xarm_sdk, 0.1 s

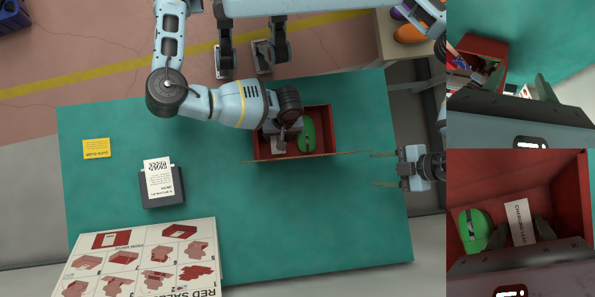R 529 -15 818, 35 -1 -94, -4 -100 0, 58. L 656 212 963, -3 -55 -83, 100 -4 -1, 64. Base. Camera 603 -208 1869, -6 2 -100, 13 99 1
right.set_servo_cartesian([528.6, -15.0, 817.9, 180.0, -20.4, -2.2])
right.set_gripper_position(449)
left.set_servo_cartesian([655.5, 211.5, 963.5, -179.5, 33.6, 87.9])
left.set_gripper_position(497)
base.move(0.0, 0.0, 0.0)

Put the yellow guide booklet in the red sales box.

right.set_servo_cartesian([527.6, -14.9, 838.9, 180.1, -20.4, -2.3])
right.set_gripper_position(472)
left.set_servo_cartesian([655.5, 211.5, 963.4, -179.5, 33.4, 87.8])
